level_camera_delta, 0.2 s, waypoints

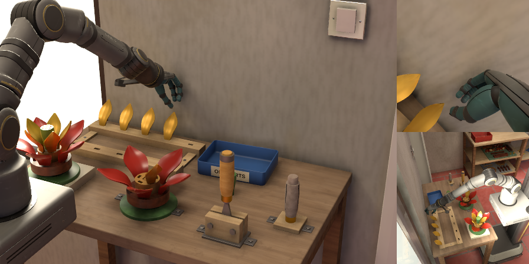R -77 667 1589, 29 95 13, 44 -26 86, 17, tips 13 24 105, 18 54 106, 3 55 105. Base. Camera 1592, -1 43 90, 100 1 0

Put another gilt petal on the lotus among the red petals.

R499531504499498501499t500500500i500499499m500500500 B500500500
